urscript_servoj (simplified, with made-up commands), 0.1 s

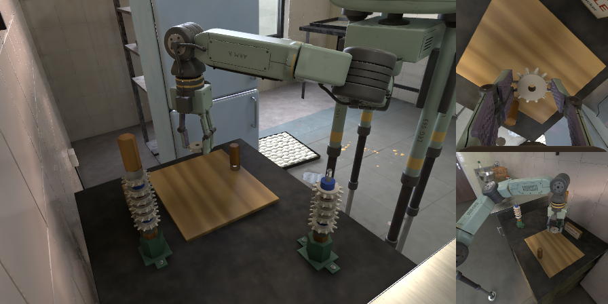R joints -25 112 83 89 68 97 88, 713 -209 158, 1 0 -100, 42 -91 1, 53. Torso joints 586. Base. Camera 1101 343 525, -57 -64 -51, -73 69 -5
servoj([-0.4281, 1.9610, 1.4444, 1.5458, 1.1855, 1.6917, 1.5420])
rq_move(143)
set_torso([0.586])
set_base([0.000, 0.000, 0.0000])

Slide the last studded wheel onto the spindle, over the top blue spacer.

servoj([-0.5671, 1.9768, 1.3826, 1.6124, 1.1484, 1.7251, 1.5650])
rq_move(153)
set_base([0.000, 0.000, 0.0002])
